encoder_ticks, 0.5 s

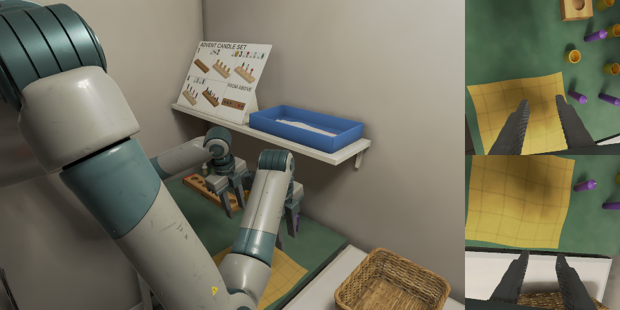R joints 11 25 -16 116 23 -103 -65, 533 -281 167, 26 0 -97, 97 0 26, 43. L joints 23 -8 -46 96 0 -107 137, 528 -82 166, 26 0 -97, 97 0 26, 43. Torso joints 915. Base. Camera -4 -648 705, 62 67 -41, 74 -68 0
2177,2330,1862,3367,2312,872,1310,43,2310,1960,1525,3145,2051,826,3604,43,915,0,0,2048

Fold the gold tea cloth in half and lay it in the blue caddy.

2182,2309,1833,3205,2334,889,1277,43,2324,1959,1532,2969,2159,897,3609,43,915,0,0,2048
